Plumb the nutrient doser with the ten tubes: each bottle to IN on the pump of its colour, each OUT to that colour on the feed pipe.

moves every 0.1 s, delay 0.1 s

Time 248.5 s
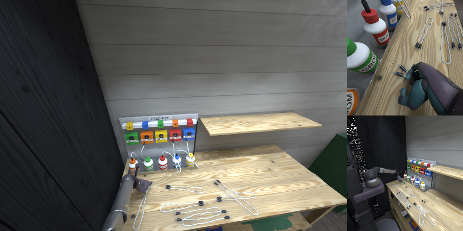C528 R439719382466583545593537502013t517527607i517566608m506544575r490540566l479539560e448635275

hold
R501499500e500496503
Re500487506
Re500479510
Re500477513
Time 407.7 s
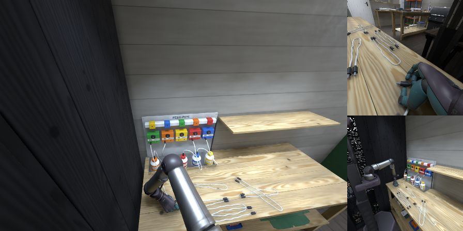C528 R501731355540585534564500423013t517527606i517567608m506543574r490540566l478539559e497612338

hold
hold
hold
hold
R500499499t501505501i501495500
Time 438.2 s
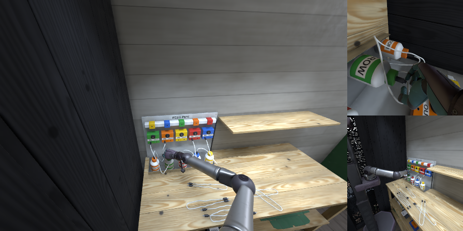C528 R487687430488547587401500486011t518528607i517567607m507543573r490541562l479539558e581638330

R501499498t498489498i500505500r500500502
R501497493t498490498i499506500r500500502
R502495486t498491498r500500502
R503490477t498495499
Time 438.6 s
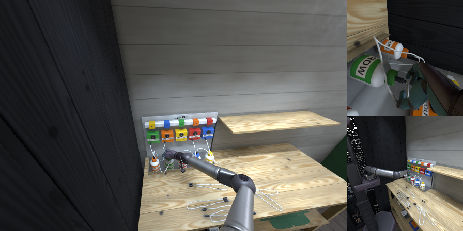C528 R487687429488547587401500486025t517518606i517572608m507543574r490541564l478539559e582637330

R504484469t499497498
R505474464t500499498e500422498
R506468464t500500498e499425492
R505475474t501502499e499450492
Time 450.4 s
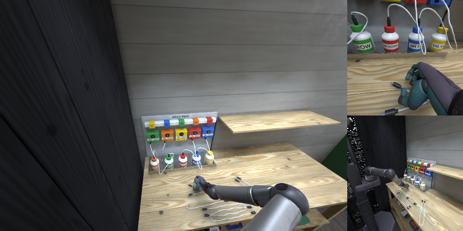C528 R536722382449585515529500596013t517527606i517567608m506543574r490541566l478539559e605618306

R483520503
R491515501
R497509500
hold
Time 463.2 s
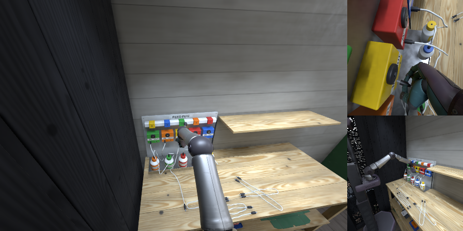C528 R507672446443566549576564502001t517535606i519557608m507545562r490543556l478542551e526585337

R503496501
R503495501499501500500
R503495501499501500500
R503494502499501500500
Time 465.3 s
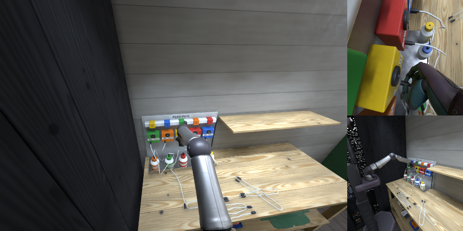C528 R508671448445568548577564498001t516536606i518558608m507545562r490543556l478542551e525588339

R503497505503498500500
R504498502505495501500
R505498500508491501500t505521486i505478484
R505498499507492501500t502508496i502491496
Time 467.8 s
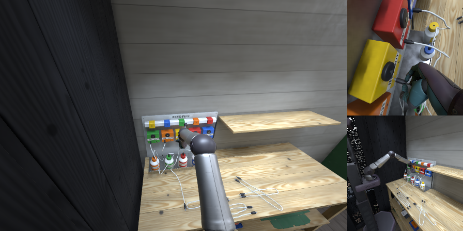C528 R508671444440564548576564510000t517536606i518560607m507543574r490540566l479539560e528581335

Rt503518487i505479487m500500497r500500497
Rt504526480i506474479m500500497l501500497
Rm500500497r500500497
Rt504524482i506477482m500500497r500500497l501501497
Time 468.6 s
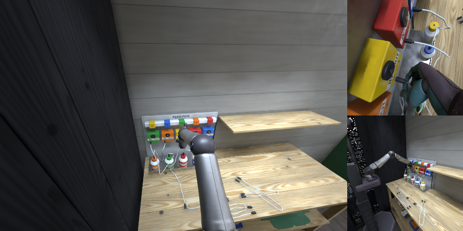C528 R507672444440564548576564510000t518540604i519554606m507544568r490540560l479540555e528581335

Rm500500497r500501498l500501498
Rm500500497r500501498l500501498
hold
R501498501l500501499
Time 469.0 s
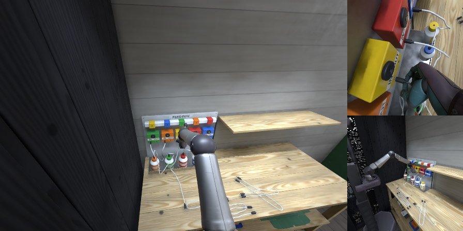C528 R508672444440564548576564510000t518540604i519554606m507545564r490541557l478541552e528581335

R501498502i506475481r500501499
R500498505
R499497508
R498497509
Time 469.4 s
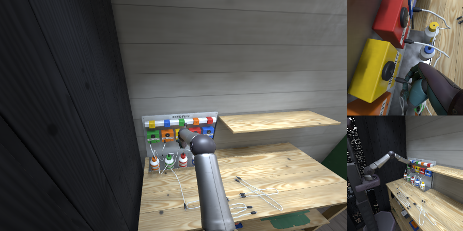C528 R507672444440564548576564510000t518541604i519554606m507545563r490542556l478542551e528581336

hold
hold
hold
hold
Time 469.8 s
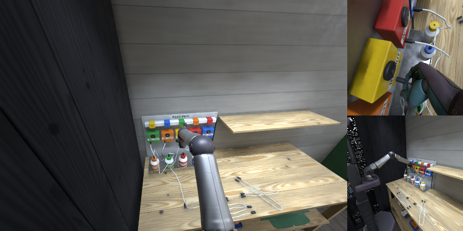C528 R507672445440564548576564509000t518541603i519554606m507545563r490543556l478542551e527583338

R500496508
R500495509
R499495511
R499494512
hold
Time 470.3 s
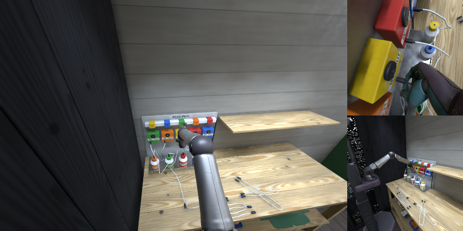C528 R507672446440564548576564509000t518541603i519554606m507545563r490543556l478542551e527583338

hold
hold
R499494513
R499494514
R499493515
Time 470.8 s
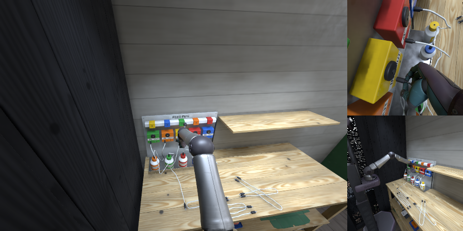C528 R507672447441564548576564509000t518541603i519554606m507545563r490543556l478542551e527584338

R499494514
Ri506475482
hold
hold
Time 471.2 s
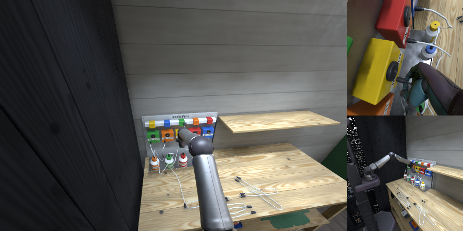C528 R507672447441564548576564508000t518541603i519554606m507545563r490543556l478542551e527585339

R500494503t504523484i506476483
R500495494t503521486i505477485
R500496493t502514491i503484490m500500502r500500502l500499501
Rt500500499i500499498m500499507r500499504l501498505
Rt499488503i498511501m499499509r500499506
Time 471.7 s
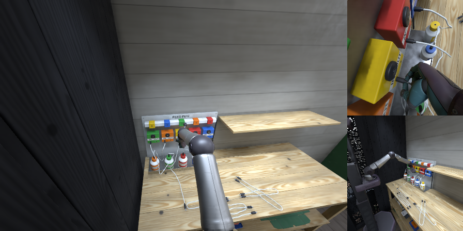C528 R507672445440564549576564509000t518541604i519554607m507545564r490543556l478541551e527582336

Rt499486503i498513501m499501508r500499505l501499507
Rt499486504i498512501m499501506
Rt499494500i499506500m500500505r500500502l500499502
Rt500499499i500501500m500500504r500500502l500500501
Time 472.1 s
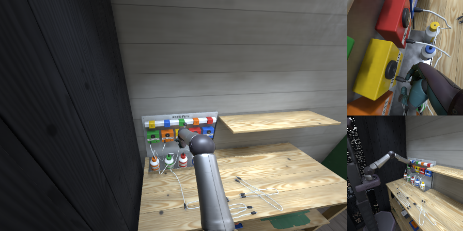C528 R506671444440564549576564510013t517528607i517567608m506544572r490541563l479539558e527581336

R501500498i500498500m500500504
R503497496r500500502
R507493492m500500502r500499501
R513488484e511482490
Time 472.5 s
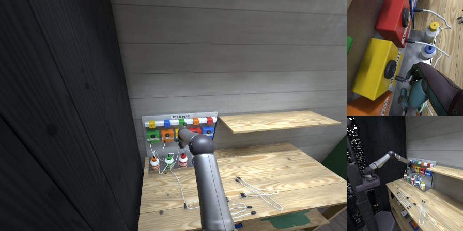C528 R507671444440564548576564510014t517527606i517568608m506543576r490541565l479539559e527581335

R517483475r500499501e514473484
R520482462m500500499e515464476
R519483451500499500500m500500498e514459470
R515487448499495499500
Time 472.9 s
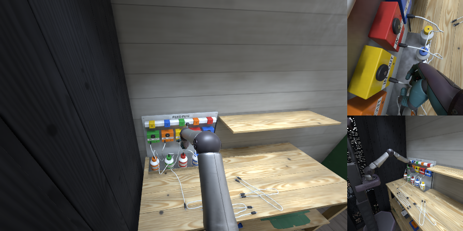C528 R511667437440564549576564510013t517527606i517567608m506543577r490540566l479539559e531572330

R511491452497490498500m500500498
R507496462496484496500
R505499471495480496500
R504501477495478495500
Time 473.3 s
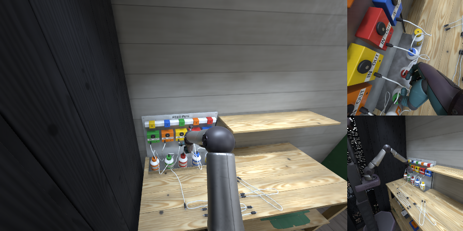C528 R515663421437566541576563516013t517527606i517567608m506543574r490540566l479539559e536562322

R503502479495476496500
R502503479495476496500
R502505480495476497500
R502506480495476497500
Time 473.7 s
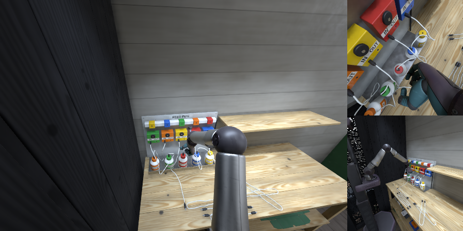C528 R516665413433571520573560532013t517527606i517567608m506543574r490540566l479539559e544561320

R502507481496475497500
R501507481497475498500
R501508481497475499500e524511502
R501509481497475499500e523512503
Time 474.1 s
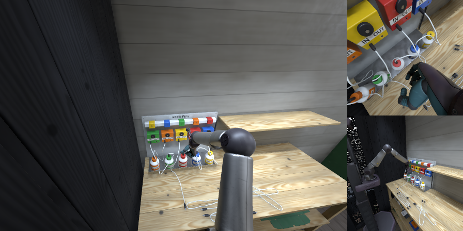C528 R516667406433574497564560549013t517527606i517567608m506543574r490540566l479539559e551563320

R501510481497475499500e522513504
R500510481498476500500
R500510481498476500500
R500511482498476501500
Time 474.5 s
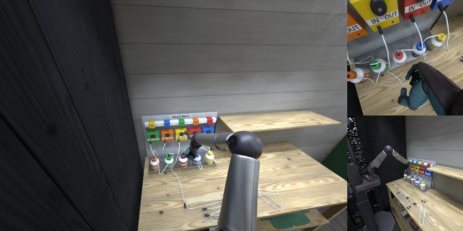C528 R517671399438574476548561563013t517527606i517567608m506543574r490540566l479539559e558566321

R499512482499475501500
R500513482499475502500
R499512482500475503500
R499513482500476503500
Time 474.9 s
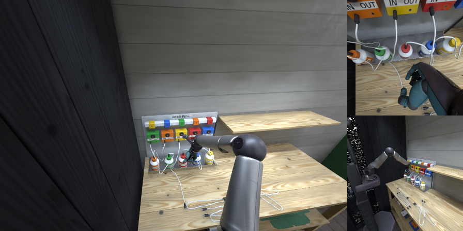C528 R517675392447573458528562573013t517527606i517567608m506543574r490540566l479539559e563571322

R499513482500476503500
R499513482500476504500
R499514483500475505500
R498514483501475505500
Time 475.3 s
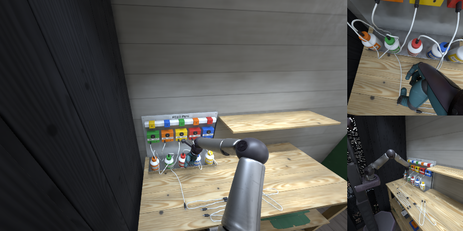C528 R517679386458571444504563577013t517527606i517567608m506543574r490540566l479539559e568577324

R498514483501476505500e514523506
R498514482501476506500
R498515482502476506500
R499515482502477507500
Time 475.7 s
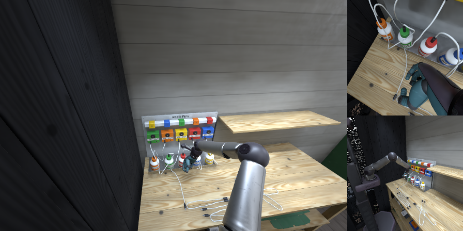C528 R517684380471570434478562575013t517527606i517567608m506543574r490540566l479539559e573584326

R499515483502477507500
R498515483502477508500
R498515483503477508500
R498516483503477509500
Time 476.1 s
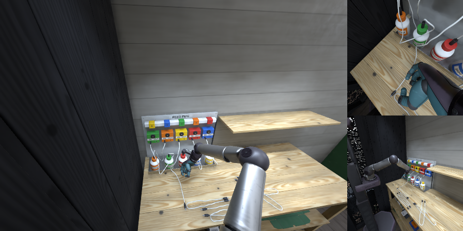C528 R517689374484569430453557567013t517527606i517567608m506543574r490540566l479539559e576591327

R498516483503477509500
R499517483503478510500
R499516483503478510500e510528502
R499517483504478511500
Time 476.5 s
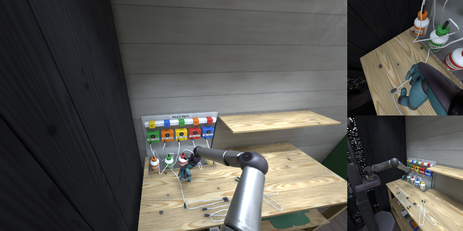C528 R517695369496571430431549554013t517527606i517567608m506543574r490540566l479539559e579599329

R499516484504479511500
R499511489503485508500
hold
hold
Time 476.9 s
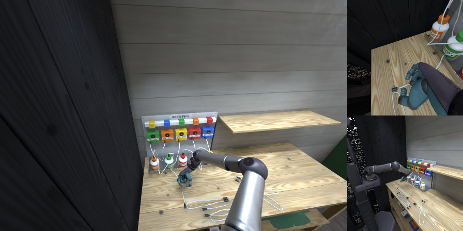C528 R517700364504574433415538537013t517527606i517567608m506543574r490540566l479539559e583607329

hold
hold
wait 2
R500506494501493504500
R499511489503487508500
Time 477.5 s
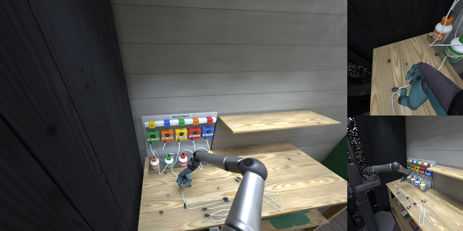C528 R517701364504574433414537535013t517527606i517567608m506543574r490540566l479539559e583608329

R499516486504482511500
R499517485505480512500
R500518485505480513500
R500519486505480514500
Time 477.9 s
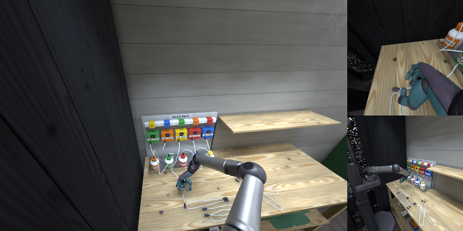C528 R517706360508578438405525518013t517527606i517567608m506543574r490540566l479539559e584614329

R500519487505480515500
R500521487505481515500
R500526488505484513500e502534497
R500531488504487511500
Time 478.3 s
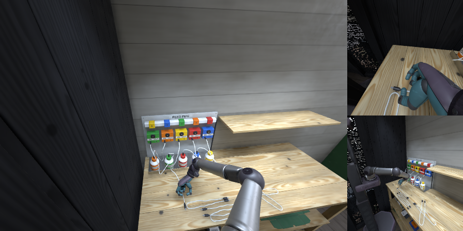C528 R517713356508583444400507496013t517527606i517567608m506543574r490540566l479539559e585624328

R500525491
R500514495501496503500
hold
hold
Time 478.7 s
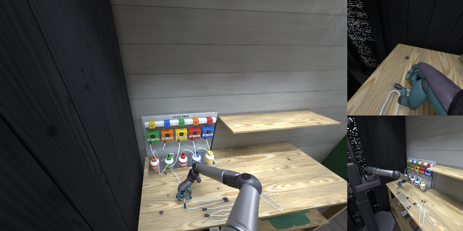C528 R517721354507585447401500487013t517527606i517567608m506543574r490540566l479539559e585633328

hold
R507499500503500493500
R515499501505501486500
R521498502507501481500
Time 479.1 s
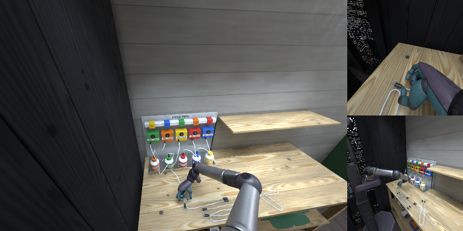C528 R518722354510585448401504487013t517527606i517567608m506543574r490540566l479539559e585632328

R524498502507501480500
R524498502508501479500
R523500501507501480500
R517506498505501485500
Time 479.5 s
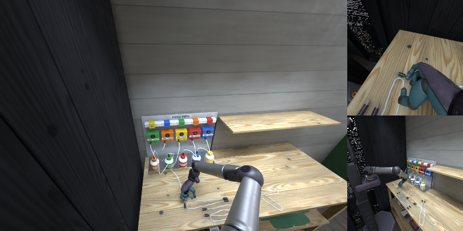C528 R526721355529584455404528490013t517527606i517567608m506543574r490540566l479539559e584621329

R509513496
R503516495e499508501
R499515496
R489509497
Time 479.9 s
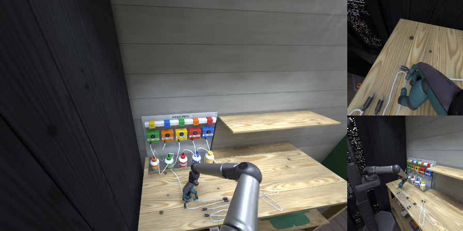C528 R530725354537582457408537491013t517527606i517567608m506543574r490540566l479539559e582617331

R478504497
R469501496
R468499496
R477492497
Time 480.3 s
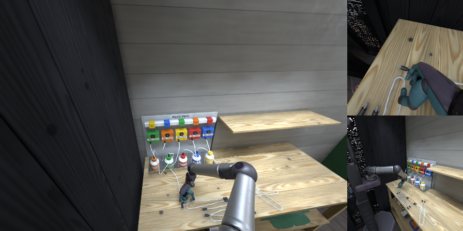C528 R523727353537582457408537491013t517527606i517567608m506543574r490540566l479539559e579619333

R487485498500500501500
R488483500498500507500e507503496
R485486500496501514500
R481490501494501519500
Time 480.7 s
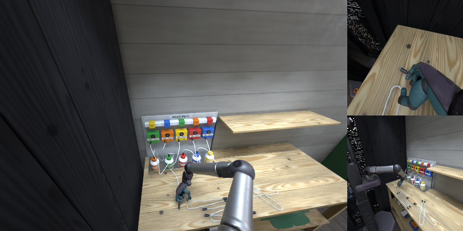C528 R517723353534583457406534491013t517527606i517567608m506543574r490540566l479539559e577617334

R479492502494501521500
R478493502493501522500
R479493501494501521500
R485495501495501515500
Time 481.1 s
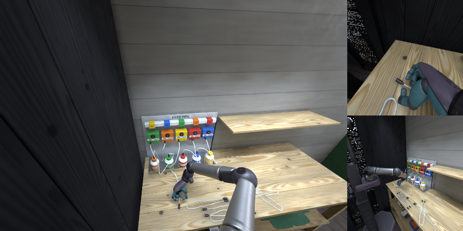C528 R509721354513586450401510490013t517527606i517567608m506543574r490540566l479539559e581627332

hold
R497499499
hold
hold
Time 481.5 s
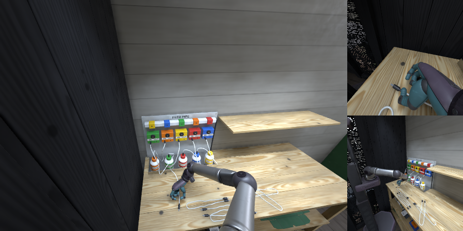C528 R506720354505585447400499491013t517527606i517567608m506543574r490540566l479539559e582633330

hold
hold
hold
R499500499
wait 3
R502506494500506500500
R505512489500511500500
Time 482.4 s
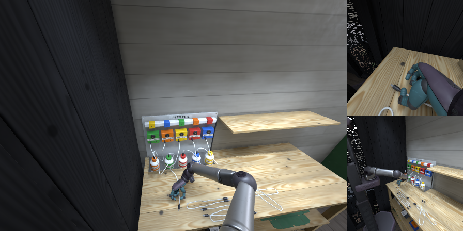C528 R505720354505585447400500491013t517527606i517567608m506543574r490540566l479539559e581633331

R507517484500515500500
R507518484500516500500
R504517487500512500500
R502515490e509512490
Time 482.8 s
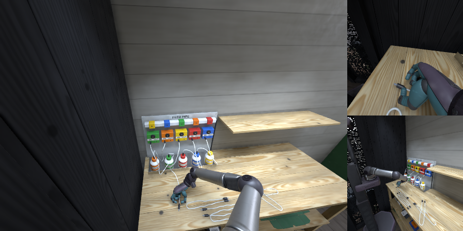C528 R507725350497585447400500505013t517527606i517567608m506543574r490540566l479539559e587635326

R500511494
R500507497
hold
hold
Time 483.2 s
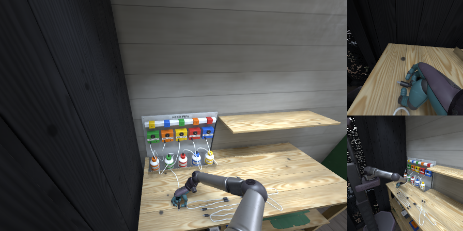C528 R507729348494585447401500511013t517527606i517567608m506543574r490540566l479539559e590638323

hold
Rt500505500i500495500
hold
Ri500495500
